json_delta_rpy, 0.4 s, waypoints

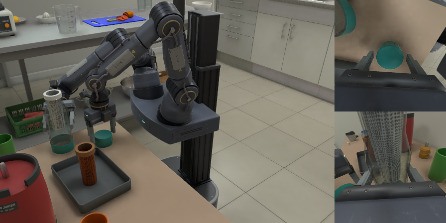R 555 182 105, 23 95 -21, 97 -24 0, 79. L 406 203 38, 0 0 -100, -94 -34 0, 85. Base. Camera 629 1156 659, -41 -78 -48, -89 46 1

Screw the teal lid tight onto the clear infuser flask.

{"right": {"position": {"x": 0.0, "y": 0.1, "z": 0.2}, "rotation": {"roll": 0.1, "pitch": 0.0, "yaw": 0.0}, "grip": 0.63}, "left": {"position": {"x": -0.3, "y": 0.9, "z": -8.1}, "rotation": {"roll": 0.2, "pitch": 0.0, "yaw": 0.4}}, "base": {"forward": 0.0, "left": -0.1, "turn_left": 0.0}}
